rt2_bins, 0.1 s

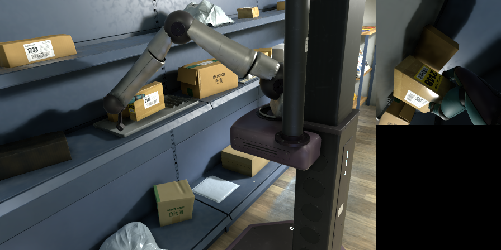R 640 132 915, 7 -99 -13, 100 7 0, 38, tips 16 21 124, 23 73 126, 6 73 126, -10 43 56, -22 42 51. Base. Camera -363 836 1258, 66 -65 -39, -73 -68 -10

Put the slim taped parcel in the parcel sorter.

0 118 121 131 129 128 134 193 128 128 128 128 128 128 128 128 128 128 128 128 128 128 128 128 128 128
